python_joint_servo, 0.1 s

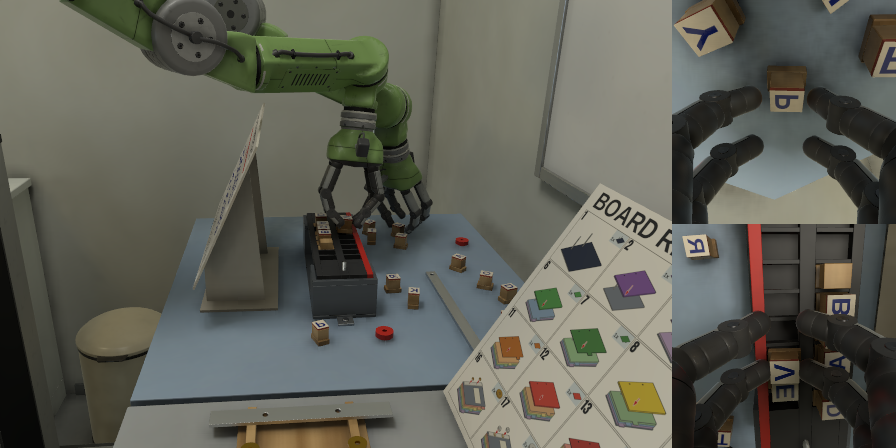R joints -28 31 16 41 132 121 -14, 529 9 103, -10 -19 -98, -99 0 11, 15, tips 18 -15 146, 18 16 146, -18 16 147, -18 -16 147. L joints -7 44 4 20 2 -65 -18, 671 180 33, 24 20 -95, -64 77 0, 28, tips 19 22 147, 18 -22 147, -18 -22 146, -18 21 147. Torso joints 829. Base. Camera 405 -883 434, 11 93 -36, 99 -11 2
right.servo_j([-0.495, 0.538, 0.271, 0.718, 2.296, 2.111, -0.246])
right.gripper.move(0.015)
right.move_thumb(0.018, -0.015, 0.146)
right.move_index(0.018, 0.016, 0.146)
right.move_middle(-0.018, 0.016, 0.147)
right.move_ring(-0.018, -0.016, 0.147)
left.servo_j([-0.127, 0.764, 0.062, 0.347, 0.033, -1.138, -0.310])
left.gripper.move(0.028)
left.move_thumb(0.019, 0.022, 0.147)
left.move_index(0.018, -0.022, 0.147)
left.move_middle(-0.018, -0.022, 0.146)
left.move_ring(-0.018, 0.021, 0.147)
torso.move(0.829)
base.move(0.000, 0.000, 0.000)

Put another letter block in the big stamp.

right.servo_j([-0.493, 0.547, 0.259, 0.712, 2.306, 2.094, -0.238])
right.move_thumb(0.018, -0.015, 0.147)
right.move_index(0.018, 0.016, 0.147)
right.move_middle(-0.018, 0.009, 0.145)
right.move_ring(-0.018, -0.009, 0.144)
left.servo_j([-0.127, 0.761, 0.068, 0.344, 0.035, -1.138, -0.311])
left.move_index(0.018, -0.023, 0.147)
left.move_middle(-0.018, -0.022, 0.147)
left.move_ring(-0.018, 0.022, 0.146)
